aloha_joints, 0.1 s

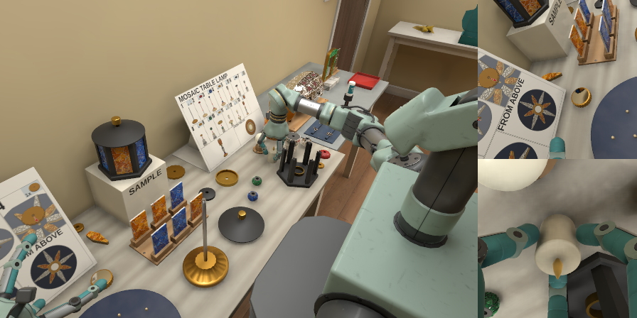R joints 58 62 -52 71 -144 114 -53, 498 -540 38, 0 0 -100, -95 -32 0, 37, tips 0 -26 146, 23 14 146, -23 14 146. L joints 29 53 -2 99 -93 86 -162, 518 287 238, 41 -86 -30, -91 -42 -2, 142, tips 0 82 147, 71 -41 147, -71 -41 147. Torso joints 279. Base. Camera 85 393 767, 41 -68 -60, -84 -55 4
[0.510, 0.922, -0.034, 1.728, -1.616, 1.504, -2.835, 1.00, 0.000, 0.082, 0.147, 0.071, -0.041, 0.147, -0.071, -0.041, 0.147, 1.018, 1.082, -0.913, 1.235, -2.516, 1.990, -0.920, 0.26, 0.000, -0.026, 0.146, 0.023, 0.014, 0.146, -0.023, 0.014, 0.146, 0.279, 0.000, 0.000, 0.000]

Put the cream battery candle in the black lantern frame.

[0.510, 0.922, -0.034, 1.728, -1.616, 1.504, -2.835, 1.00, 0.000, 0.082, 0.147, 0.071, -0.041, 0.147, -0.071, -0.041, 0.147, 1.022, 1.085, -0.915, 1.240, -2.517, 1.995, -0.921, 0.14, 0.000, -0.023, 0.146, 0.018, 0.010, 0.145, -0.018, 0.011, 0.145, 0.279, 0.000, 0.000, 0.000]
